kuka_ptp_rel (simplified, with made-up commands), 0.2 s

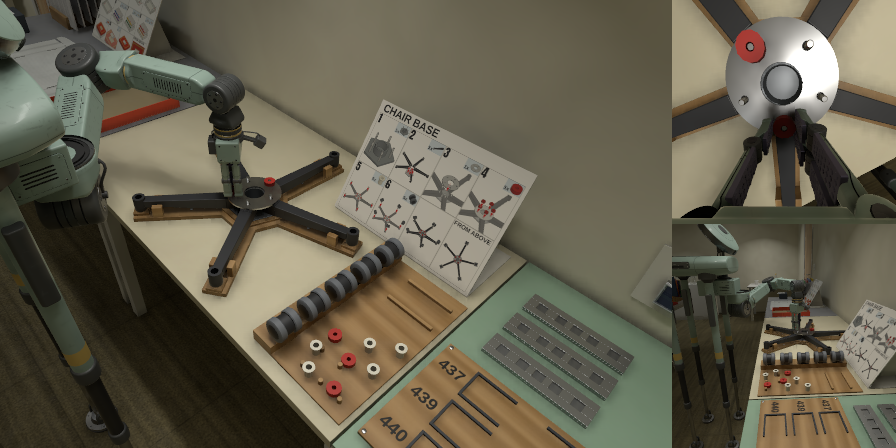R joints -64 106 75 129 68 91 -28, 576 -29 82, 0 0 -100, -64 -77 0, 27. Torso joints 531. Base. Camera 40 -884 828, 55 51 -66, 71 -70 6

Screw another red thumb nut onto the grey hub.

PTP_REL {A1 0.98, A2 -3.24, A3 -1.32, A4 -0.15, A5 1.56, A6 3.08, A7 21.38}
GRIP(0.3)
